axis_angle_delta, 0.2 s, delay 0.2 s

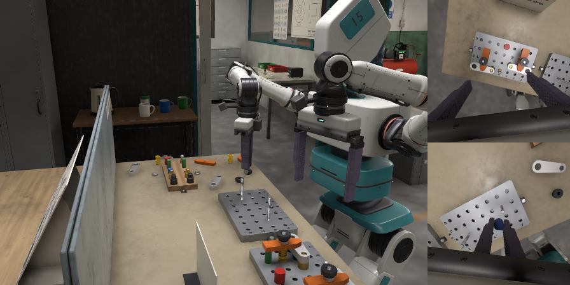R 427 -83 1014, 0 0 -100, -75 -66 0, 21. L 499 360 1127, 0 0 -100, 17 -99 0, 128. Base. Camera 1066 963 1476, -42 -86 -30, -90 44 0

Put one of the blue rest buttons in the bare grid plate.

right position: -2.5 11.2 0.7; rotation: 0.96 -0.28 0.07 0.5; gripper: 0.1
left position: 0.0 0.0 0.0; rotation: -0.97 -0.23 0.00 0.1
base: 0.0 0.0 0.0
